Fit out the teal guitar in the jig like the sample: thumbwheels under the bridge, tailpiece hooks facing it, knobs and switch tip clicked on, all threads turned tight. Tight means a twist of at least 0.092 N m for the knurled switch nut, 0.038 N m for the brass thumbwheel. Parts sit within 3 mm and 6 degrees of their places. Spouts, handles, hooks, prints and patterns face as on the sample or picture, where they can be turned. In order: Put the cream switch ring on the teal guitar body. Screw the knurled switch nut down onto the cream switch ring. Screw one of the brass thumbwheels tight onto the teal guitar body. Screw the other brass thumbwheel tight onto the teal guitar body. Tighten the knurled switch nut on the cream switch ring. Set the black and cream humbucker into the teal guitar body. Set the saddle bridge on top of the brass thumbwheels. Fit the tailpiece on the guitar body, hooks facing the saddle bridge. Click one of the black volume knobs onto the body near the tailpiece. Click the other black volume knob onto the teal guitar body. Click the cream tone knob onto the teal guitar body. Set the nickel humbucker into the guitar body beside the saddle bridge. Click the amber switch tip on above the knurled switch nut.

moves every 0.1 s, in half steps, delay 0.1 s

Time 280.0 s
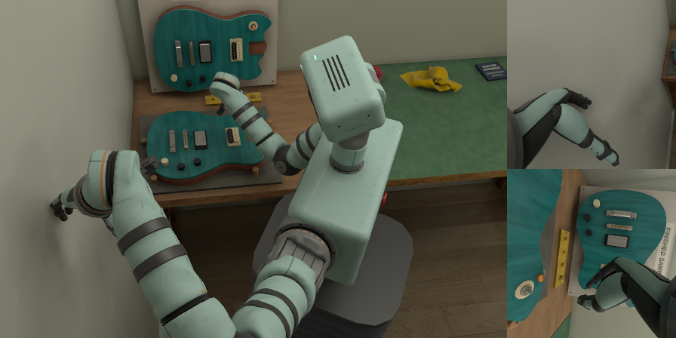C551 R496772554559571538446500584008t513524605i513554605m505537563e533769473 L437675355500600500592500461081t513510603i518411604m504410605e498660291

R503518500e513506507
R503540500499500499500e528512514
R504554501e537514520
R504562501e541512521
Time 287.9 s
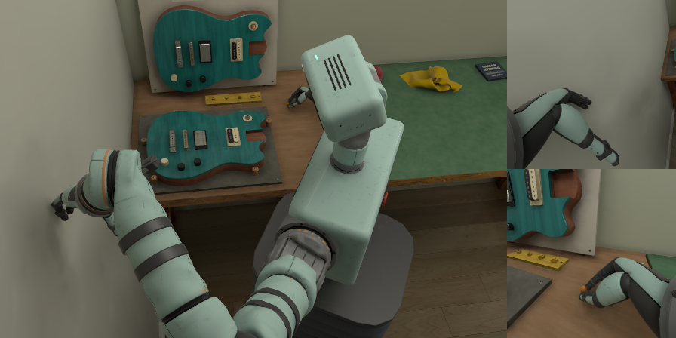C551 R542808577429570491488501599000t513531605i514548606m505537556e572775486 L437675356500600500592500461081t513510603i518411604m504410605e498660291

Rt501506498
R499496499
hold
hold
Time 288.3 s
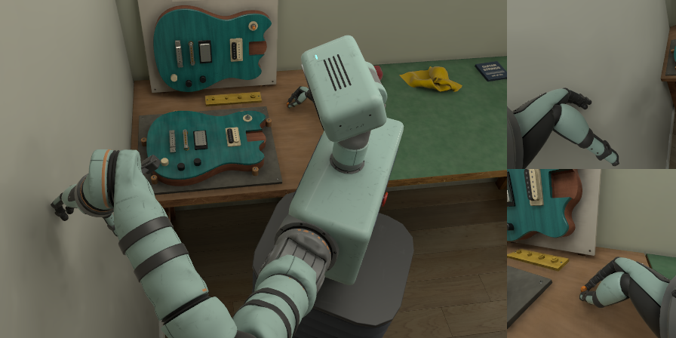C551 R541808577429570491488501599000t513531605i514548606m505537557e572775486 L437675356500600500592500461081t513510603i518411604m504410605e498660291

hold
R500502500
R500506500
R500506500
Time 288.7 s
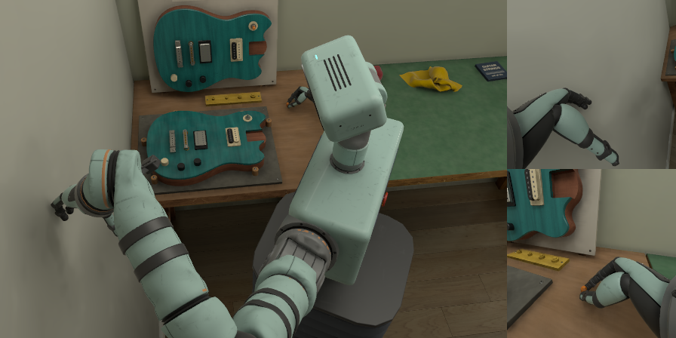C551 R541809577429570491488501599000t513531605i514548606m505537557e572775486 L437675356500600500592500461081t513510603i518411604m504410605e498660291

R500506500
R500506500
hold
R501500499
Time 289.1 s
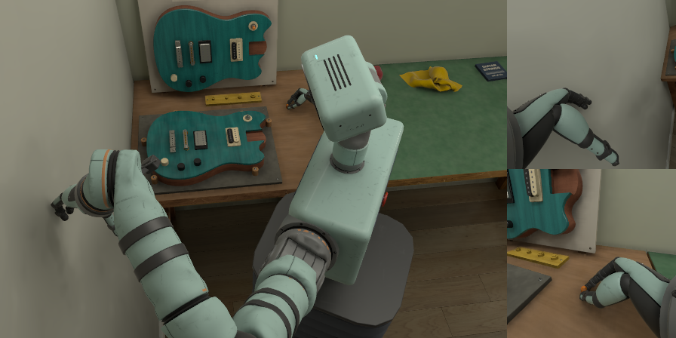C551 R541811577429570491488501599000t513531605i514548606m505537557e572775486 L437675356500600500592500461081t513510603i518411604m504410605e498660291

R501498499
hold
hold
Rt500502499i500497499
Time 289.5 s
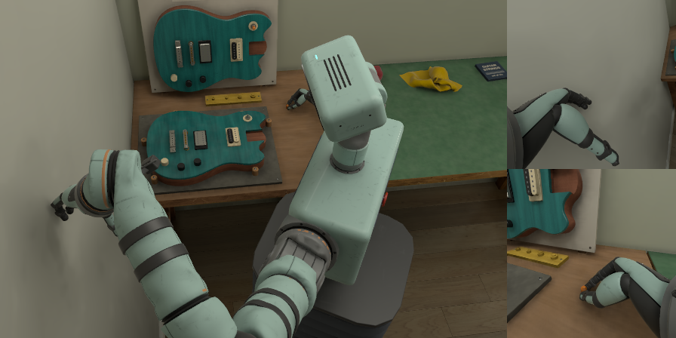C551 R541811577429570491488501599000t513531604i514549606m505537557e572775486 L437675356500600500592500461081t513510603i518411604m504410605e498660291

Rt500501500i500500501
Rt500499500i500501500
Rt500498500i500502500
Rt500498500i500502499
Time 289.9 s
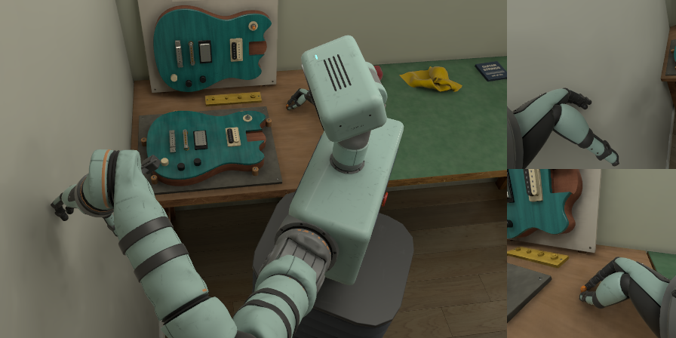C551 R541811577429570491488501599001t513530605i514550607m505537557e572775486 L437675356500600500592500461081t513510603i518411604m504410605e498660291

Rt500497500i500503500
Rt500491500i499508500m500500502
Rt499487499i499508499m500499503
Ri499507499m500499504
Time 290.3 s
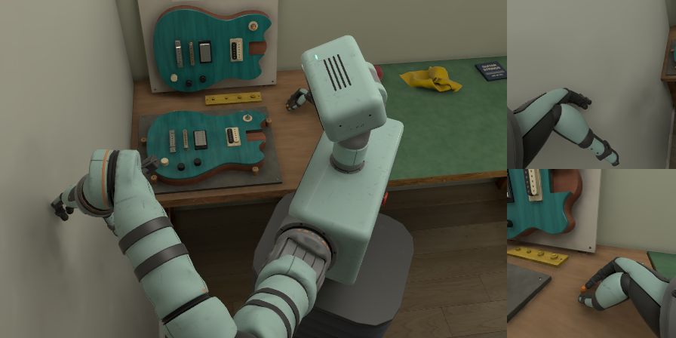C551 R541811577429570491488501599008t513525605i513554606m505537558e572775486 L437675356500600500592500461081t513510603i518411604m504410605e498660291

Rt500496500
Rt500501501i500501500m500500502
Rt500502501m500500502
Rt500502500
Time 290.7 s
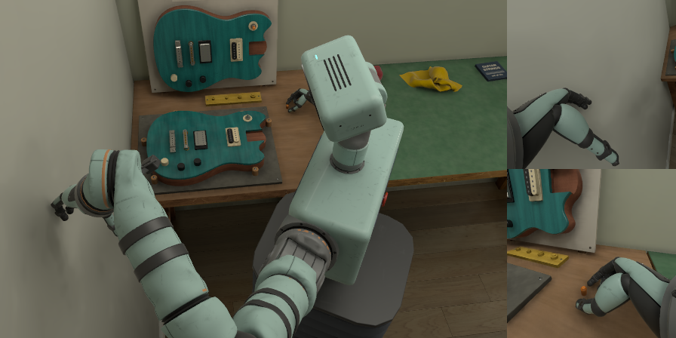C551 R541811577429570491488501599017t513518605i513559605m505536561e572775486 L437675356500600500592500461081t513510603i518411604m504410605e498660291

Rt500502500
hold
R500496500
R500494500
R500492500
R500486500
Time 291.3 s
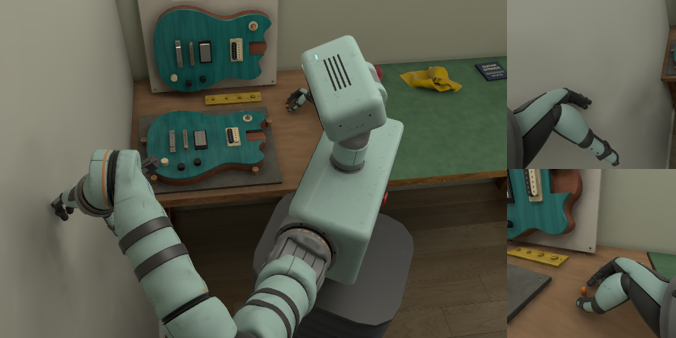C551 R541810577429570491488501599014t513521605i513559605m505536562e572775486 L437675356500600500592500461081t513510603i518411604m504410605e498660291

R501478499t500499500
R501476499
R500474500
R500474500
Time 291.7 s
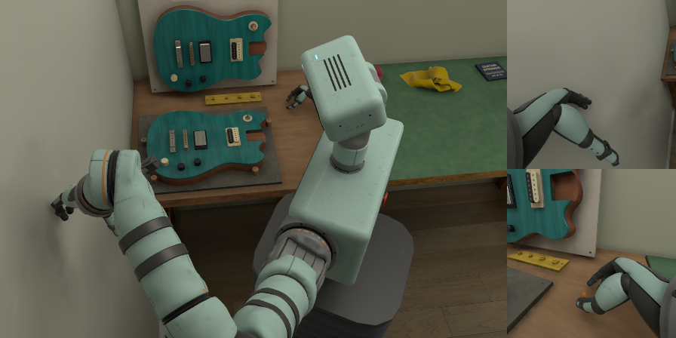C551 R541806577430570491488501599015t513520605i513559605m505536562e573775485 L437675356500600500592500461081t513510603i518411604m504410605e498660291

R500476500
R500482500
R501490499
hold
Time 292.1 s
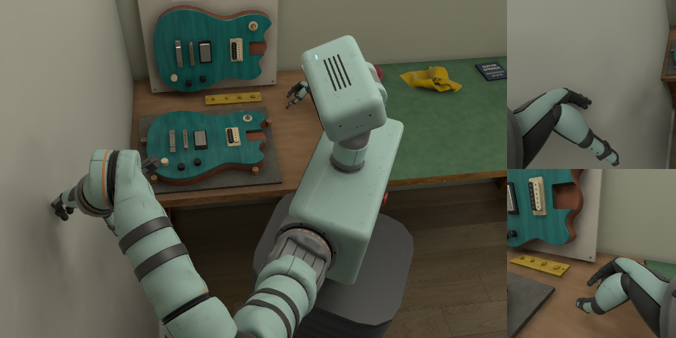C551 R541802577430570491488501599015t513520605i513559605m505536562e573775485 L437675356500600500592500461081t513510603i518411604m504410605e498660291

hold
R500478500
R500458500e497500503
R500444500e497498506
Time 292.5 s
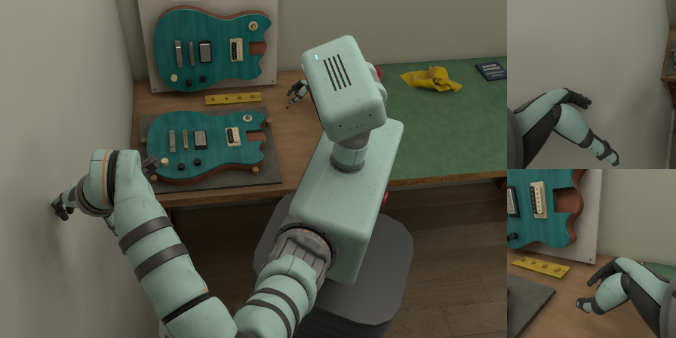C551 R541799577430570491488501599015t513520605i513559605m505536562e574775485 L437675356500600500592500461081t513510603i518411604m504410605e498660291

R500434500
R500428500
R501434499
R501460499
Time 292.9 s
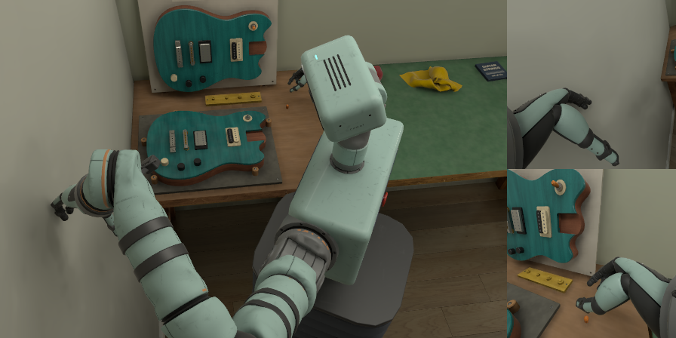C551 R541785577430571491488500599015t513520605i513559605m505536562e575774487 L437675356500600500592500461081t513510603i518411604m504410605e498660291

R500486500
hold
hold
hold
Rt500497501i500504501m500500504
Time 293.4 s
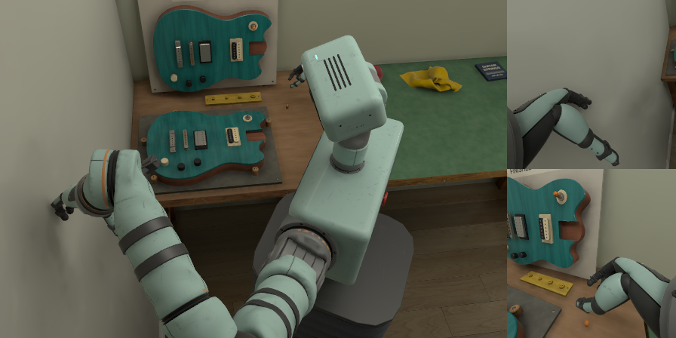C551 R541782577430570491488501599015t513520605i513559605m505536562e576773488 L437675356500600500592500461081t513510603i518411604m504410605e498660291

Rt500488501i500514502m499505519
Rt500478500i502522500m498524536
Rt500474498i502524498m498544538
Rt500479498i502518497m499545525
Ri504510498m500533509
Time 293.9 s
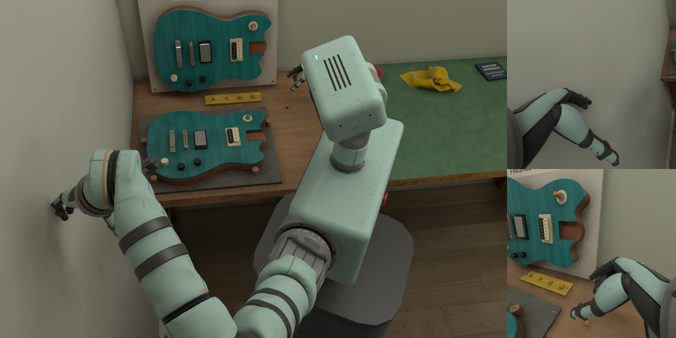C551 R541782577429570491488501599053t513501606i514579606m504554597e576773488 L437675356500600500592500461081t513510603i518411604m504410605e498660291

Rm500518500
Ri502501500
Rm500504499
R501496499501500499500t500507501i500497501m500497500
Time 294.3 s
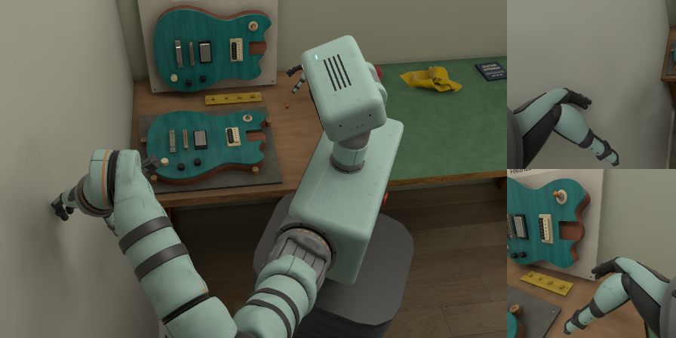C551 R541782577429570491488501599081t513490603i518589604m503588605e576773488 L437675356500600500592500461081t513510603i518411604m504410605e498660291

R500496500503498492500t500512501i500492501m500491500
R497496500504496482500t500515501i500489501m500488500
R497494500506494475500t500513500i500488500m500488500
R497494500507494470500t500512500i500489500m500488500e496496510
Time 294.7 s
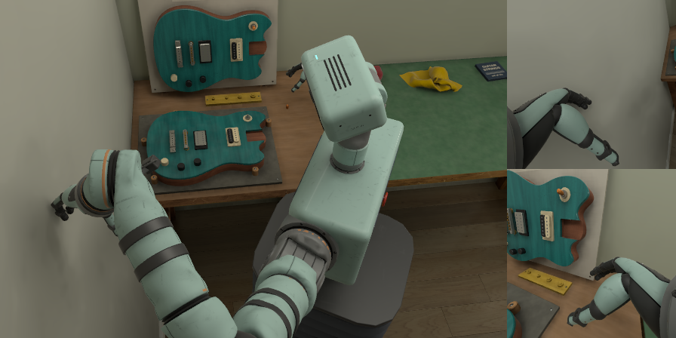C551 R541782577435575491486500599069t513500605i518581606m503582605e576773489 L437675356500600500592500461081t513510603i518411604m504410605e498660291

R496496499508494466500t500513500i500489500m500488500
R496496499508492466500t500515500i500489500m500488500
R496494499507492467500t500512500i500489500m500488500
R496494499507492467500t500504500i500488500m500489500
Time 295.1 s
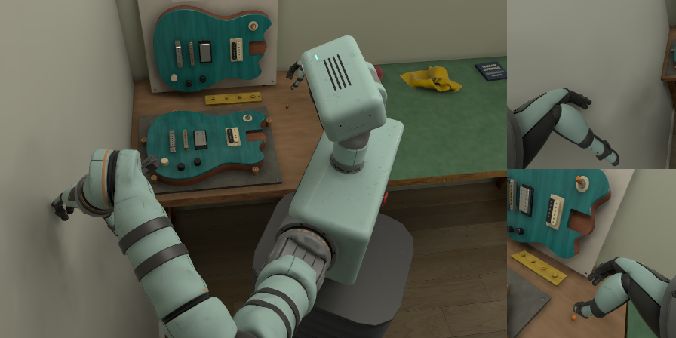C551 R541782577456589493481498598040t513515605i518568606m503567605e576772491 L437675356500600500592500461081t513510603i518411604m504410605e498660291

R496496499508492466500t500503500i500494500m500495500
R496496499508492466500t500499500i500499500m500499500
R496498499507494467500t500505499i500497499m500499499
R494506500506494469500t500501500i500498500m500497500
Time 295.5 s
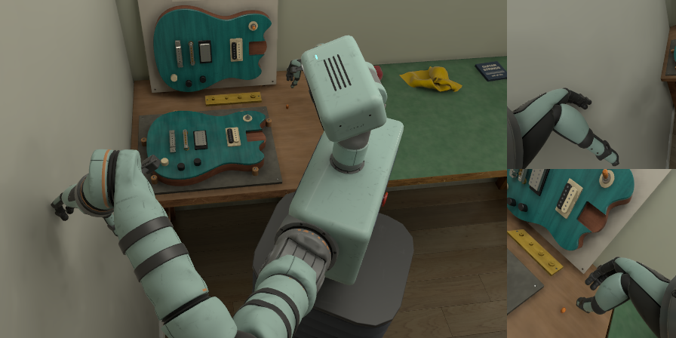C551 R541782577481598497475498597025t513521605i518558606m503558605e576771494 L437675356500600500592500461081t513510603i518411604m504410605e498660291

R497542500504494479500t500502500i500497500m500499500
R499578499503496489500t500505499i500495499m500498500
R501582499501498493500t500501500i500499500m500499500
R501564499501500496500t500499500
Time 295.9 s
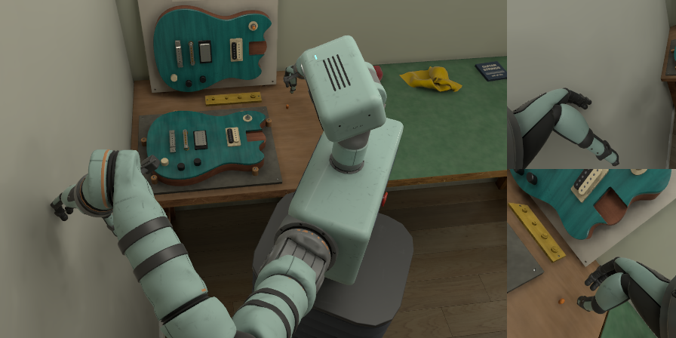C551 R540792577498600500471500596020t513523604i518555605m503557605e577771492 L437675356500600500592500461081t513510603i518411604m504410605e498660291

R501534499
Ri500501500
hold
hold
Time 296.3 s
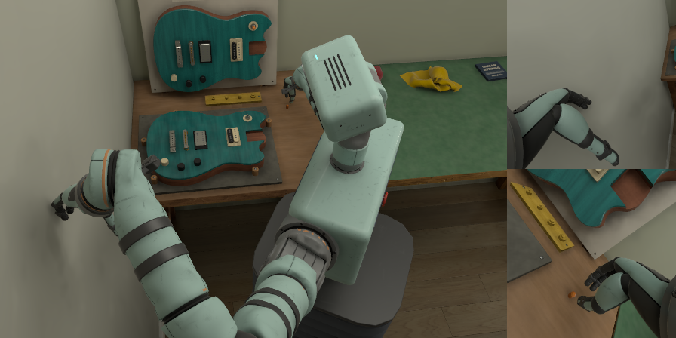C551 R540801577500600500471500596020t513523604i518555605m503556605e578772490 L437675356500600500592500461081t513510603i518411604m504410605e498660291

R496510496
R490524493
R492526494
R496522496
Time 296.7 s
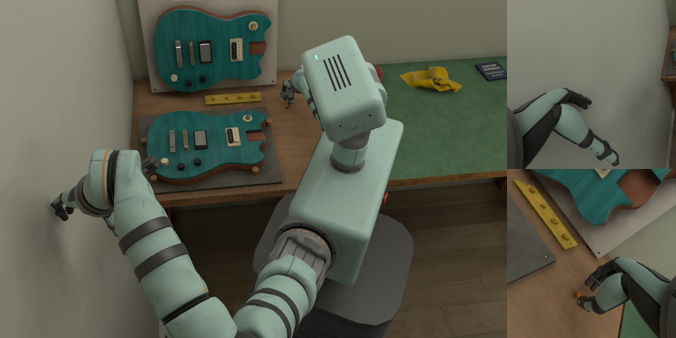C551 R539804576500600500471500596021t513523604i518556605m503556605e577773489 L437675356500600500592500461081t513510603i518411604m504410605e498660291

R499520499
R501518499
R503510500
hold
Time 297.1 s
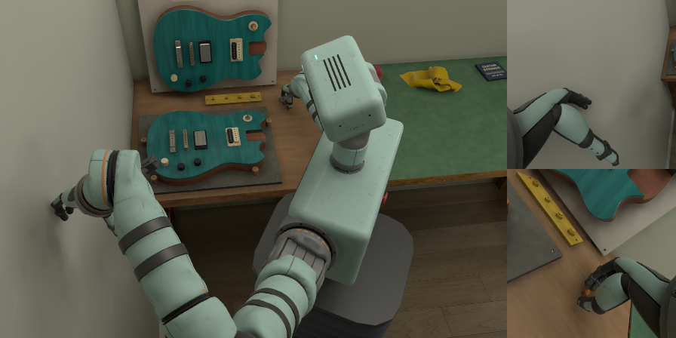C551 R539809576500600500471500596021t513523604i518556605m503556605e577773488 L437675356500600500592500461081t513510603i518411604m504410605e498660291

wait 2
R500496500t500505500i500495500m500495500
R501494501
R501496501i500495500m500495500
Rt500504500i500495500m500495500
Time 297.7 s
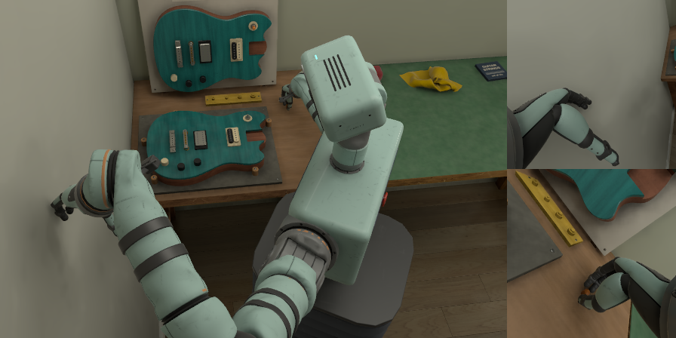C551 R539809576500600500471500596013t513526604i518552605m503552605e578773489 L437675356500600500592500461081t513510603i518411604m504410605e498660291

Rt500504500i500495500m500495500
R501498499t500504500i500495500m500495500
Rt500504500i500494500m500495500
Rt500501500i500497500m500499500
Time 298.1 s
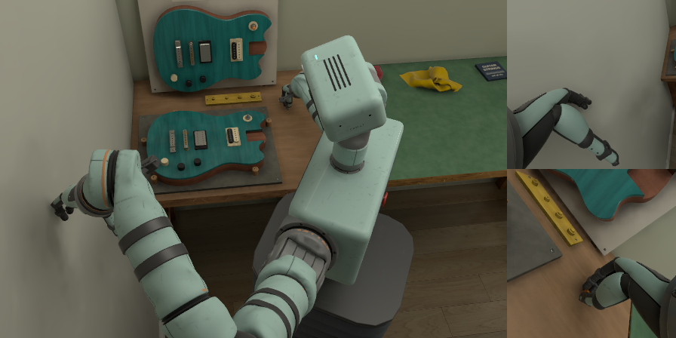C551 R539809576500600500471500596005t513529605i518547606m503547606e578773489 L437675356500600500592500461081t513510603i518411604m504410605e498660291

Rt500505498i500497498m500499499
Rt501510496i499496497m500498498
hold
Rt500507498
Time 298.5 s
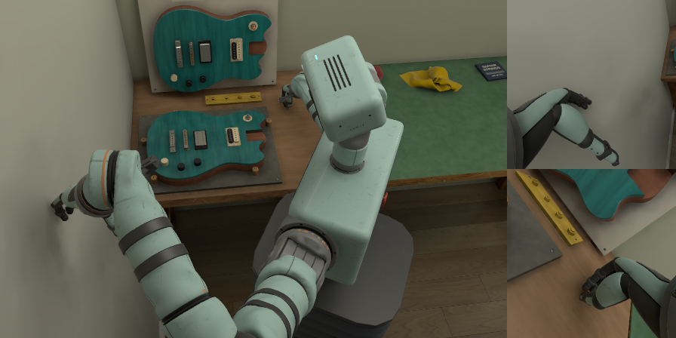C551 R539809576500600500471500596002t513531604i518545605m503547605e578773488 L437675356500600500592500461081t513510603i518411604m504410605e498660291

R500486500i500496499m501496499
R500466500
R500444500m501496498
R501426499
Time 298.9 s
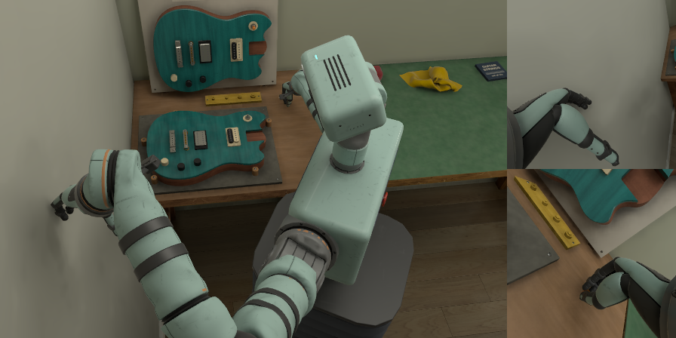C551 R539805576500600500471500596003t513531604i518545605m504547606e577773489 L437675356500600500592500461081t513510603i518411604m504410605e498660291

R496416496
R487410490t500508497
R470422476499502499500t500509497i500495498m500496498
R448450459499506499500t500510497m500495498
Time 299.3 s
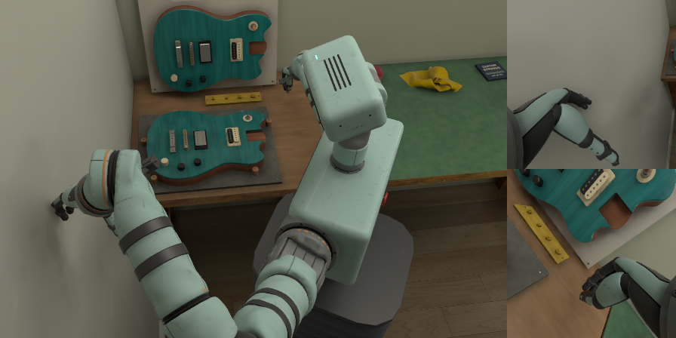C551 R537786575500600500471500596002t513531604i518545605m504547605e574772492 L437675356500600500592500461081t513510603i518411604m504410605e498660291

R432474446500510500500
R424488441500510500500i499495498
R422496439500508500500
R424498441500508500500e467504476
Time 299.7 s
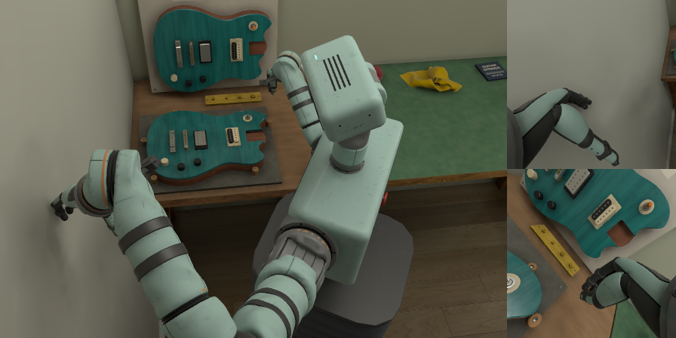C551 R521782563500600500478500597001t513532604i518544605m503547606e562774487 L437675356500600500592500461081t513510603i518411604m504410605e498660291

R425500442499510501500e486500492
R428502442499510501500e484500496
R443514455499506501500e492500497
R470536476500504500500e508504497
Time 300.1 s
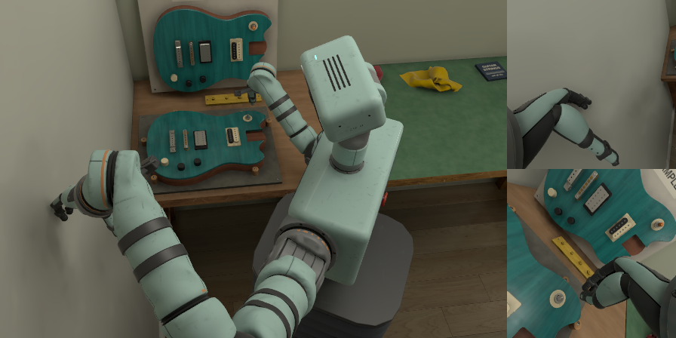C551 R504783550500600501485499599001t513532604i518544605m503547606e556774484 L437675356500600500592500461081t513510603i518411604m504410605e498660291

R492538492e516504496
R501518499e508502497
R503502500499500501500e503500500
hold
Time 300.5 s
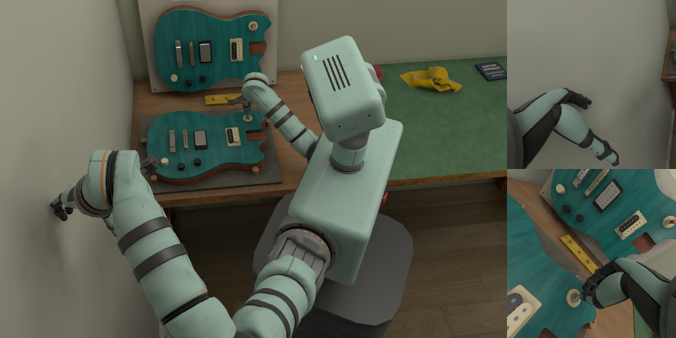C551 R502789548500600501486499599001t513532604i518544605m503547606e558775483 L437675356500600500592500461081t513510603i518411604m504410605e498660291

hold
R503498500t501513495i499492497m500492496
R504502501t501515494i499491496
R504508501t501516494m501491496
R503512500t501513495i499493497m501493496
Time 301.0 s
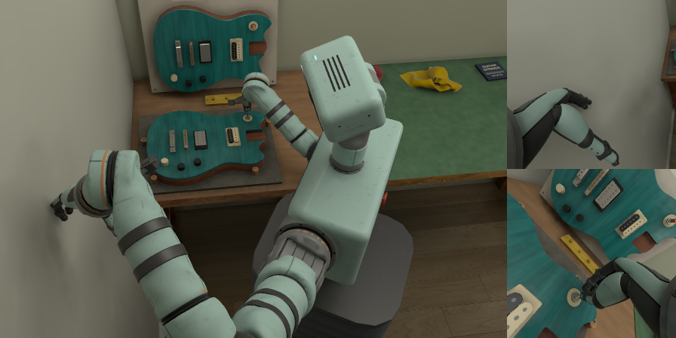C551 R502789548500600500486500599000t513532604i517544605m502546605e559775483 L437675356500600500592500461081t513510603i518411604m504410605e498660291

R503512500t500510496i500495498m501494497
R501512501m501493497
Rt500511496
R503506500t501513495i499494498m501493497
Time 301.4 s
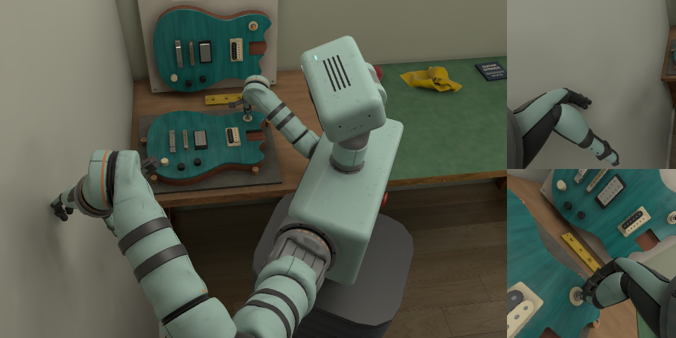C551 R502792548500600500486500599000t513532604i518543604m503546605e560775483 L437675355500600500592500461081t513510603i518411604m504410605e498660291

Rt501515494i499493497m501492496
Ri499492497
R501504501t500512496i499494498m500494497
R501502501t500504499i500498499m500498499
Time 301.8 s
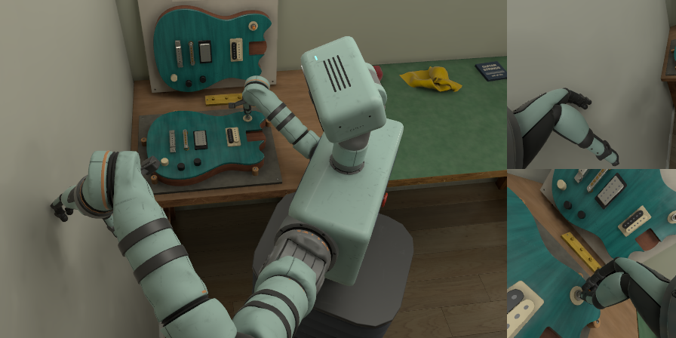C551 R502792548500600501486499599000t513532604i518543605m504546605e560775483 L437675355500600500592500461081t513510603i518411604m504410605e498660291

R503498500t500499500i500501500m499500500
Rt500499500i500502500m500501500
Rt500498500i500502500m500502500
R501498501t500498500i500503500m500503500
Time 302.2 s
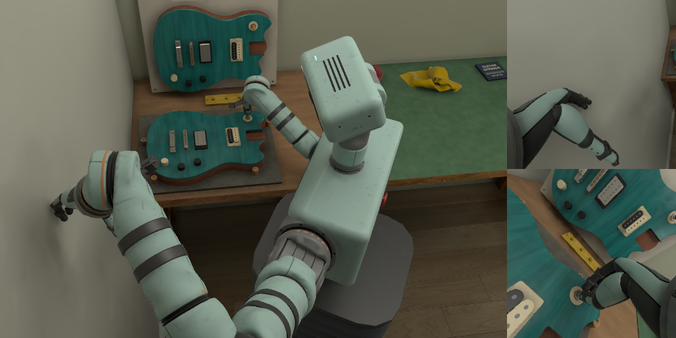C551 R502792548500600500486500599003t513530604i518544605m503548606e560775483 L437675355500600500592500461081t513510603i518411604m504410605e498660291

R500494500t500494500i500508500m500507500
R501486499t500488500i500515500m500512499
R503482500t500484500i500518500m500515499
R503480500t500488500m500511500
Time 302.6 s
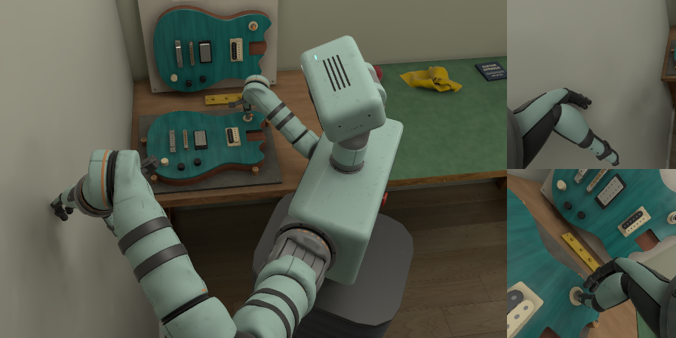C551 R502791548500600500486500599015t513525604i518552605m503554605e560775482 L437675356500600500592500461081t513510603i518411604m504410605e498660291

R501482499
R506488492e503500500
R510494482e514502497
R514496475e521504496
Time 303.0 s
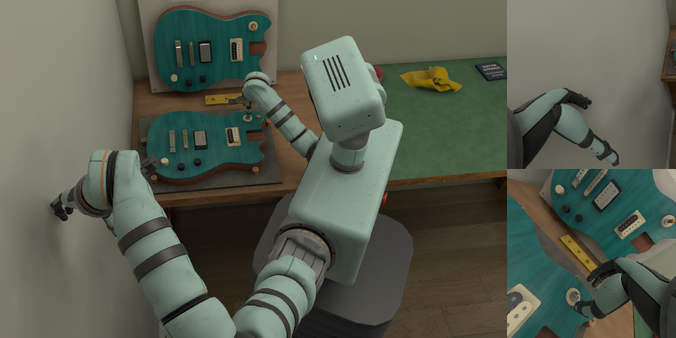C551 R502788548500600500486500599039t513514604i518565605m503565605e559775482 L437675356500600500592500461081t513510603i518411604m504410605e498660291

R514498472e518506490
R510500482e510504490
hold
hold
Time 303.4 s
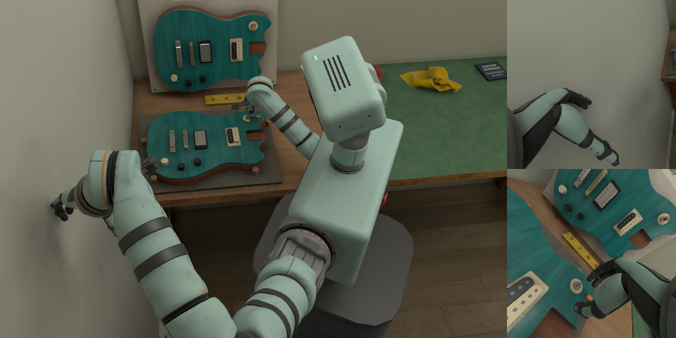C551 R505788542500600500486500599040t513513604i518565605m503565605e563776480 L437675356500600500592500461081t513510603i518411604m504410605e498660291

R501498501
hold
hold
R503498500
hold
R503498500
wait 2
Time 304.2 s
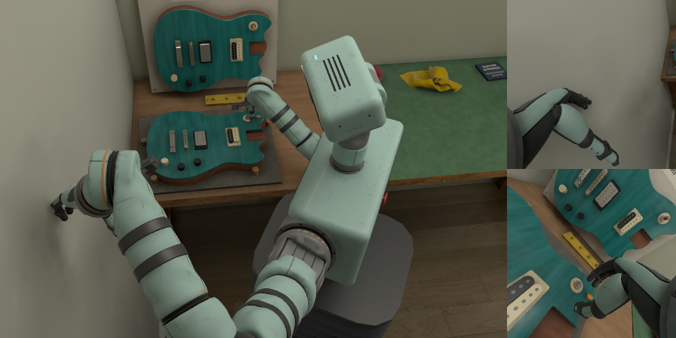C551 R505788542500600500486500599040t513513604i518565605m503565605e563776480 L437675356500600500592500461081t513510603i518411604m504410605e498660291

hold
Rt500497501i499504501m500497498
Rt500490502i498511502m501483489
Rt500482500i496519500m501476476
Rt500480498i496519498m502476465
Rm501487469
Ri498506498m501495484
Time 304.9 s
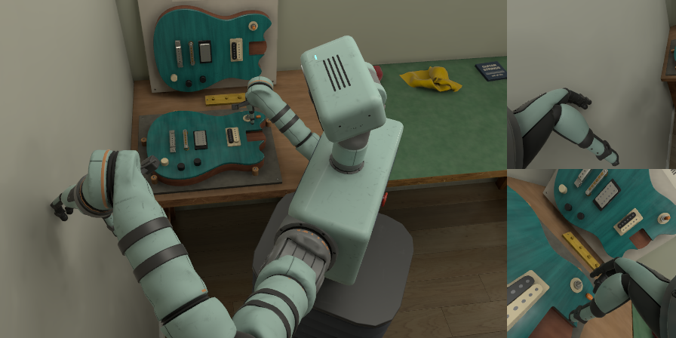C551 R505788542500600500486500599052t513498605i515583606m504542583e563776480 L437675356500600500592500461081t513510603i518411604m504410605e498660291

Rm501498494
Rm500500496
Rt500499500
hold
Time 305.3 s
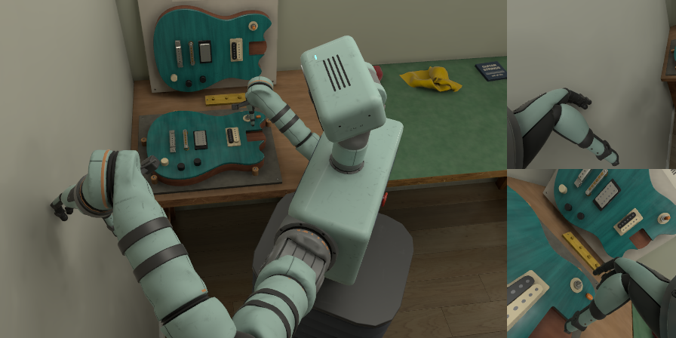C551 R505788542500600500486500599060t513490603i513589604m505536565e563776480 L437675356500600500592500461081t513510603i518411604m504410605e498660291

Rm500500499
R503498500499500499500t500507502i500492502
R503496503501498490500t500512501i500486501
R504494507503498480500t500511501i500483501
